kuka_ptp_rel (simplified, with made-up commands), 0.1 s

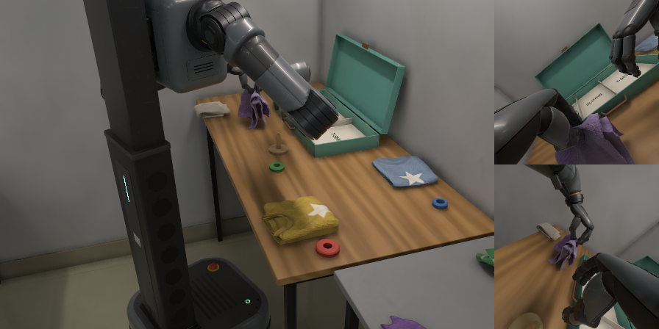R joints 12 57 -53 135 35 -43 7, 392 -32 126, 9 16 -98, 44 88 18, 52, tips 17 12 123, 27 81 125, 6 81 125, -16 81 121. L joints -26 22 -21 137 10 -50 2, 432 166 130, 26 -11 -96, -89 36 -29, 1, tips 15 -35 124, 24 -51 125, 6 -53 126, -13 -48 121. Torso joints 721. Base. Camera -523 -1154 725, 49 72 -48, 81 -58 -5

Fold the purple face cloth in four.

R: GRIP(52.4)
L: PTP_REL {A1 0.60, A2 -0.39, A3 0.04, A4 -0.67, A5 0.21, A6 1.28, A7 -0.12}
L: GRIP(0.0)
